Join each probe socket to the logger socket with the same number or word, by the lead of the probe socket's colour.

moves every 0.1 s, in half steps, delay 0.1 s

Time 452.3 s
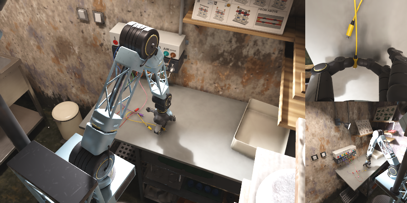C546 R514804481502600503550497587005t500483656i530596675m500511659r470600674e490627446

R619458454500492500500r500495502
R614446451500492500500
R604428453499492498500
R587412460499488498500
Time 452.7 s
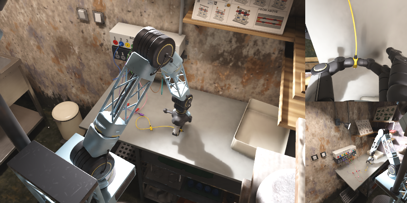C546 R539796472501600503545497589005t500483656i530595676m500511659r470595676e501624430

R554394474497482499500
R520378490496476501500
R493368503494472500500
R480366508489470500500
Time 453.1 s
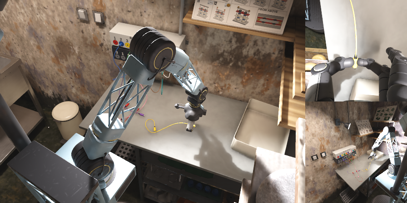C546 R552775466501600502533498594005t500483656i530595676m500511659r470595676e497615415

R476368509489470500500
R473370513489472500500
R462374517489476500500
R447378525490480502500
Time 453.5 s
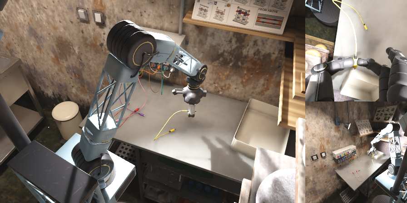C546 R548747467502600496512504599005t500483656i530595676m500511659r470595676e481605407

R435386532492484501500
R428392535492484501500
R420396538491486499500
R416398539491486499500
